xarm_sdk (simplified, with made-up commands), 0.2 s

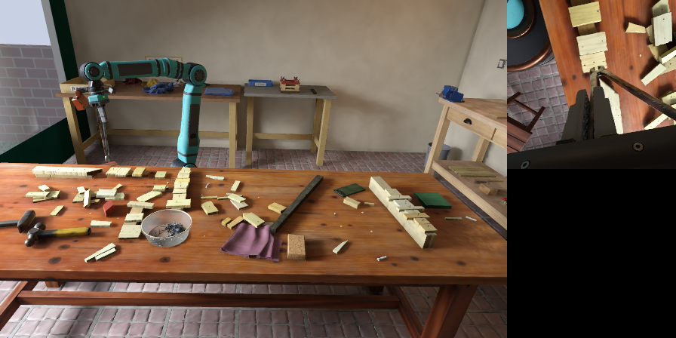R 369 -303 1059, 9 15 -98, 99 2 10, 7. Base. Camera 1882 379 1543, -90 3 -44, 2 100 4
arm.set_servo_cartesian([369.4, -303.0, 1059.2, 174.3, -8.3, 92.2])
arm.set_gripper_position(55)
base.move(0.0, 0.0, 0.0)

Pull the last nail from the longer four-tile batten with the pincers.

arm.set_servo_cartesian([368.8, -300.3, 1026.1, 174.1, -8.0, 92.2])
arm.set_gripper_position(0)
